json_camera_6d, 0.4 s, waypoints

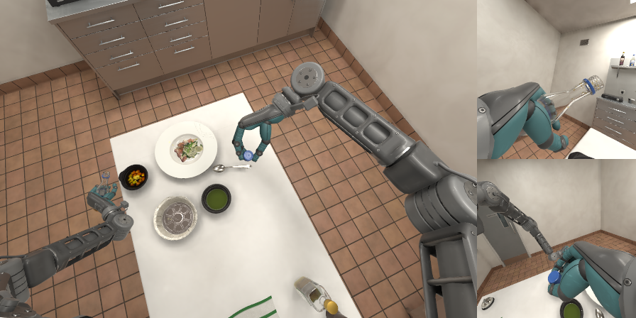R 27 -9 543, -15 91 38, -98 -17 4, 16, tips 16 32 124, 22 65 125, 4 60 125, -12 58 122. L -562 107 881, -20 -56 81, 90 21 37, 1, tips 14 -13 124, 20 -29 98, 6 -30 89, -9 -30 87. Base. Head 11 69. Camera 981, 0 -36 -93
{"right": {"position": [0.027, -0.009, 0.543], "rotation": [-0.098, 0.371, -0.923, -0.984, -0.174, 0.035], "gripper": 0.016, "thumb": [0.016, 0.032, 0.124], "index": [0.022, 0.065, 0.125], "middle": [0.004, 0.060, 0.125], "ring": [-0.012, 0.058, 0.122]}, "left": {"position": [-0.562, 0.107, 0.881], "rotation": [0.379, -0.801, -0.464, 0.905, 0.214, 0.369], "gripper": 0.001, "thumb": [0.014, -0.013, 0.124], "index": [0.020, -0.029, 0.098], "middle": [0.006, -0.030, 0.089], "ring": [-0.009, -0.030, 0.087]}, "base": [0.000, 0.000, 0.000], "head": [0.200, 1.202]}

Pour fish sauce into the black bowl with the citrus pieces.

{"right": {"position": [0.027, -0.009, 0.543], "rotation": [-0.098, 0.371, -0.923, -0.984, -0.174, 0.035], "gripper": 0.001, "thumb": [0.023, 0.057, 0.114], "index": [0.020, 0.042, 0.115], "middle": [0.005, 0.059, 0.125], "ring": [-0.012, 0.058, 0.122]}, "left": {"position": [-0.547, 0.079, 0.859], "rotation": [0.260, -0.664, -0.701, 0.946, 0.030, 0.323], "gripper": 0.000, "thumb": [0.013, -0.016, 0.125], "index": [0.020, -0.025, 0.094], "middle": [0.006, -0.029, 0.086], "ring": [-0.008, -0.030, 0.082]}, "base": [0.000, 0.000, 0.000], "head": [0.200, 1.201]}
